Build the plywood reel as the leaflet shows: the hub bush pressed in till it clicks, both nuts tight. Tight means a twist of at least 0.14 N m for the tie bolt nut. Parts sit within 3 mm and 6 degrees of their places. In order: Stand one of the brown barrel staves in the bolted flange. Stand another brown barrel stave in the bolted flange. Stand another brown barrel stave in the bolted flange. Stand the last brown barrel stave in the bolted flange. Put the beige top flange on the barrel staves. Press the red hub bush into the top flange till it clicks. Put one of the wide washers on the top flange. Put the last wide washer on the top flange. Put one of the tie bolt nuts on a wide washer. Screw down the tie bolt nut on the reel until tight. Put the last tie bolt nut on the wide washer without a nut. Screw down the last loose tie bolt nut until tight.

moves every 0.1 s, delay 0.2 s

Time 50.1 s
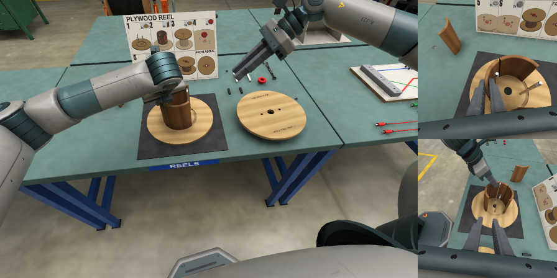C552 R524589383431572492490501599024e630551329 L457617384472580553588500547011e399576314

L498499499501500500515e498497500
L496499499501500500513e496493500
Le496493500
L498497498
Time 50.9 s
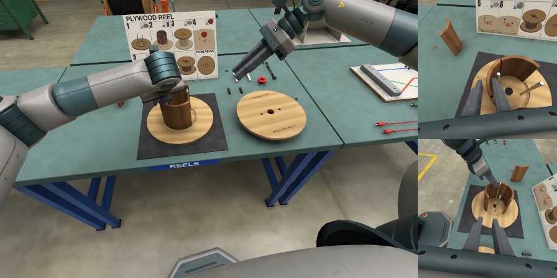C552 R524589383431572492490501599024e630551328 L457615383472580554588500547024e398570314

Re498500503 L507459483e500442505
Re498500503 L506462485e501446503
L504473488e503462502
hold
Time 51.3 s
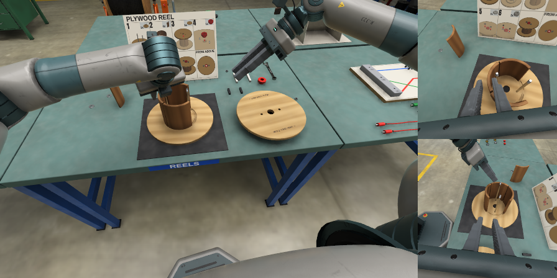C552 R524589383431572492490501599024e630551329 L459603379472579554588499547024e397554316

hold
hold
hold
hold
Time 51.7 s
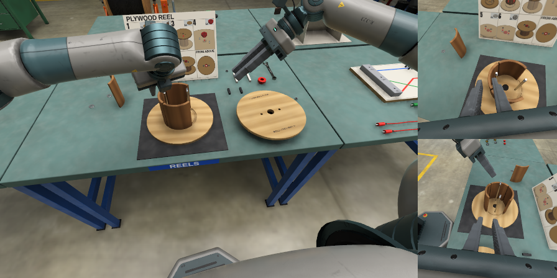C552 R524589383431572492490501599024e630551329 L460600377471580553588500547024e397548316

hold
hold
L499499499
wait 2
R505493499 L489500504500503500500
R511487500 L478501510501506500506
R519478501 L462503517501510500500
R523473501 L450505523502514500516
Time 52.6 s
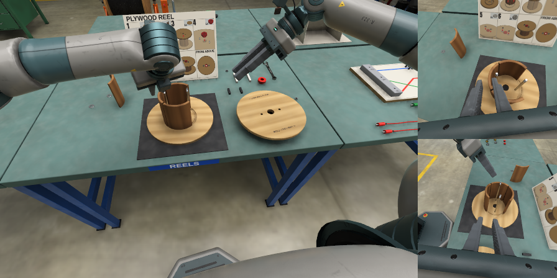C552 R525588383431572492490501599024e630551328 L457600378473580554589500545024e395548315

R523473501 L441506526502517500500
R521476501 L438506528502518500510
R514483501 L437506529503518501500e448507461
L437506530503518500510
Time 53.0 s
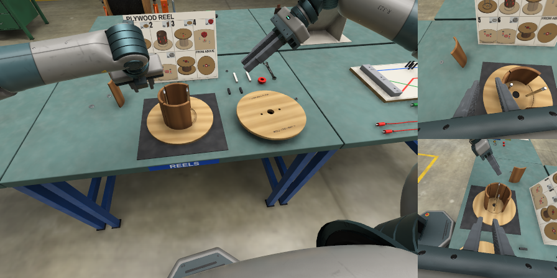C552 R532580384431572492490501599024e633548326 L442602386481579559595500531050e380550306

R503496499 L436506529503519500500
L436506529503519500500
L436505529503519500500
L439505528503518500500
